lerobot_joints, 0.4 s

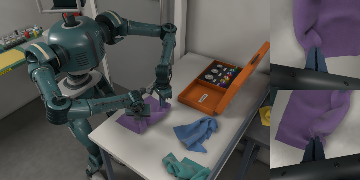R joints 85 24 -103 92 105 -62 -60, 416 -5 69, -21 33 -92, 85 53 0, 3. L joints 78 40 -96 103 79 -79 -50, 433 152 49, -2 -2 -100, -91 42 1, 2. Torso joints 378. Base. Camera 968 -587 879, -55 56 -62, 76 64 -9
{"right_j1.pos": 84.7, "right_j2.pos": 24.2, "right_j3.pos": -103.4, "right_j4.pos": 92.3, "right_j5.pos": 104.9, "right_j6.pos": -61.6, "right_j7.pos": -60.4, "right_grip.pos": 2, "left_j1.pos": 78.1, "left_j2.pos": 40.1, "left_j3.pos": -96.0, "left_j4.pos": 103.3, "left_j5.pos": 79.2, "left_j6.pos": -78.5, "left_j7.pos": -50.0, "left_grip.pos": 2, "t1.pos": 377.7, "forward.pos": 0.0, "left.pos": 0.0, "turn_left.pos": 0.0}

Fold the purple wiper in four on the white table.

{"right_j1.pos": 88.2, "right_j2.pos": 24.9, "right_j3.pos": -107.0, "right_j4.pos": 101.1, "right_j5.pos": 97.8, "right_j6.pos": -62.3, "right_j7.pos": -52.1, "right_grip.pos": 5, "left_j1.pos": 77.5, "left_j2.pos": 44.6, "left_j3.pos": -94.1, "left_j4.pos": 106.1, "left_j5.pos": 85.5, "left_j6.pos": -77.9, "left_j7.pos": -66.6, "left_grip.pos": 2, "t1.pos": 377.7, "forward.pos": 0.0, "left.pos": -0.1, "turn_left.pos": 0.0}
